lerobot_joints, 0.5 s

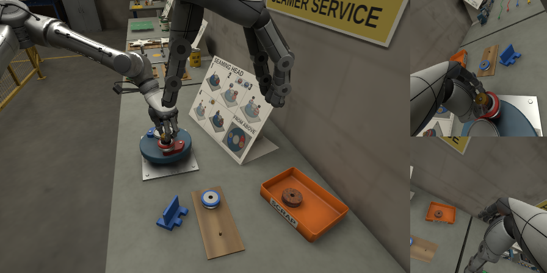R joints 120 28 -65 65 -99 97 -118, 602 116 1332, 0 0 -100, 100 0 0, 104, tips 9 -10 133, 25 112 135, 7 113 135, -11 113 131. L joints 49 113 -61 119 129 -38 -41, 474 493 1002, 1 -1 -100, -70 71 -1, 20, tips 15 -31 134, 27 -69 135, 5 -67 135, -11 -47 60. Torso joints 709. Camera 566 -138 1457, 5 80 -60, 100 -8 -2
{"right_j1.pos": 120.5, "right_j2.pos": 28.0, "right_j3.pos": -65.2, "right_j4.pos": 64.9, "right_j5.pos": -98.7, "right_j6.pos": 96.7, "right_j7.pos": -117.9, "right_grip.pos": 100, "right_thumb_x.pos": 8.8, "right_thumb_y.pos": -10.0, "right_thumb_z.pos": 133.1, "right_index_x.pos": 24.9, "right_index_y.pos": 112.2, "right_index_z.pos": 134.9, "right_middle_x.pos": 6.5, "right_middle_y.pos": 112.7, "right_middle_z.pos": 135.3, "right_ring_x.pos": -11.4, "right_ring_y.pos": 113.1, "right_ring_z.pos": 131.4, "left_j1.pos": 48.6, "left_j2.pos": 113.2, "left_j3.pos": -61.3, "left_j4.pos": 119.0, "left_j5.pos": 128.9, "left_j6.pos": -38.4, "left_j7.pos": -41.3, "left_grip.pos": 20, "left_thumb_x.pos": 15.4, "left_thumb_y.pos": -31.2, "left_thumb_z.pos": 133.9, "left_index_x.pos": 26.7, "left_index_y.pos": -69.0, "left_index_z.pos": 135.4, "left_middle_x.pos": 5.5, "left_middle_y.pos": -66.7, "left_middle_z.pos": 134.5, "left_ring_x.pos": -10.8, "left_ring_y.pos": -47.1, "left_ring_z.pos": 59.6, "t1.pos": 709.1}

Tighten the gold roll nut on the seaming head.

{"right_j1.pos": 120.5, "right_j2.pos": 27.9, "right_j3.pos": -65.2, "right_j4.pos": 64.8, "right_j5.pos": -98.7, "right_j6.pos": 96.7, "right_j7.pos": -117.9, "right_grip.pos": 100, "right_thumb_x.pos": 8.8, "right_thumb_y.pos": -9.9, "right_thumb_z.pos": 133.1, "right_index_x.pos": 24.9, "right_index_y.pos": 112.2, "right_index_z.pos": 134.9, "right_middle_x.pos": 6.5, "right_middle_y.pos": 112.7, "right_middle_z.pos": 135.4, "right_ring_x.pos": -11.4, "right_ring_y.pos": 113.0, "right_ring_z.pos": 131.4, "left_j1.pos": 48.8, "left_j2.pos": 113.2, "left_j3.pos": -61.2, "left_j4.pos": 118.5, "left_j5.pos": 129.8, "left_j6.pos": -39.2, "left_j7.pos": -42.1, "left_grip.pos": 26, "left_thumb_x.pos": 15.1, "left_thumb_y.pos": -27.5, "left_thumb_z.pos": 134.0, "left_index_x.pos": 26.9, "left_index_y.pos": -73.6, "left_index_z.pos": 135.6, "left_middle_x.pos": 5.2, "left_middle_y.pos": -71.5, "left_middle_z.pos": 134.7, "left_ring_x.pos": -10.8, "left_ring_y.pos": -47.1, "left_ring_z.pos": 59.6, "t1.pos": 709.1}
